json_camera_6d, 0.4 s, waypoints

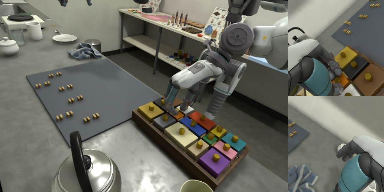R -358 -499 974, -10 82 56, -76 30 -57, 119, tips 21 -14 152, 30 130 154, 6 130 155. L 112 36 597, -14 83 54, 90 -12 42, 19, tips 21 -37 153, 34 -76 155, 9 -77 154. Base. Camera 1339, 10 -82 -56
{"right": {"position": [-0.358, -0.499, 0.974], "rotation": [0.641, 0.487, -0.593, -0.761, 0.302, -0.574], "gripper": 0.119, "thumb": [0.021, -0.014, 0.152], "index": [0.030, 0.130, 0.154], "middle": [0.006, 0.130, 0.155]}, "left": {"position": [0.112, 0.036, 0.597], "rotation": [-0.411, -0.540, 0.735, 0.902, -0.121, 0.415], "gripper": 0.019, "thumb": [0.021, -0.037, 0.153], "index": [0.034, -0.076, 0.155], "middle": [0.009, -0.077, 0.154]}, "base": [0.000, 0.000, 0.000]}

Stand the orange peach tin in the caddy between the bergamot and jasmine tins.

{"right": {"position": [-0.358, -0.499, 0.974], "rotation": [0.641, 0.487, -0.593, -0.761, 0.302, -0.575], "gripper": 0.119, "thumb": [0.021, -0.014, 0.152], "index": [0.030, 0.130, 0.154], "middle": [0.006, 0.130, 0.155]}, "left": {"position": [0.128, -0.026, 0.564], "rotation": [-0.412, -0.539, 0.735, 0.901, -0.121, 0.416], "gripper": 0.028, "thumb": [0.021, -0.034, 0.153], "index": [0.034, -0.083, 0.155], "middle": [0.009, -0.083, 0.155]}, "base": [0.000, 0.000, 0.000]}
